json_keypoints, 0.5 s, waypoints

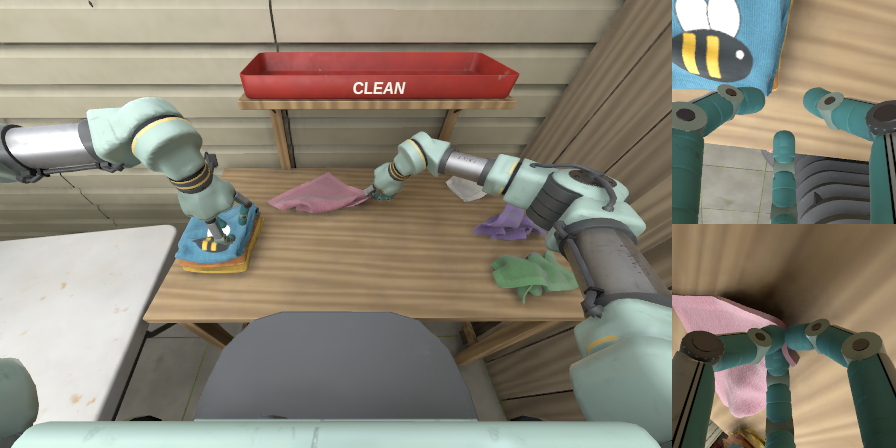R 669 -120 57, 41 29 -86, -91 5 -42, 0, tips 0 -7 143, 7 4 142, -8 -1 142. L 436 237 159, 17 0 -99, 63 -77 11, 33, tips 0 25 146, 21 -12 147, -21 -12 147. Base. Head 0 48. Camera 105 1 540, 67 0 -75, 0 -100 0
{"right": {"points": [619.7, -154.9, 160.7, 678.5, -120.8, 61.2, 660.3, -119.8, 52.9], "thumb": [0.0, -7.2, 142.6], "index": [7.0, 4.4, 142.3], "middle": [-7.6, -1.5, 141.5]}, "left": {"points": [415.6, 237.4, 277.1, 452.9, 216.8, 161.8, 419.7, 257.6, 156.0], "thumb": [0.0, 24.5, 146.3], "index": [21.2, -12.1, 146.6], "middle": [-21.3, -12.1, 146.5]}, "base": [0.0, 0.0, 0.000], "head": [0.000, 0.838]}

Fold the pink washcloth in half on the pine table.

{"right": {"points": [584.1, -216.1, 184.1, 648.8, -178.3, 87.1, 604.7, -189.1, 66.3], "thumb": [0.0, 15.3, 126.0], "index": [-23.2, -13.2, 114.3], "middle": [22.6, -13.2, 114.9]}, "left": {"points": [415.5, 237.2, 277.2, 453.0, 216.5, 161.9, 419.5, 257.5, 156.0], "thumb": [0.0, 24.8, 145.9], "index": [21.6, -11.9, 146.1], "middle": [-21.4, -11.8, 146.0]}, "base": [0.0, -0.1, 0.000]}
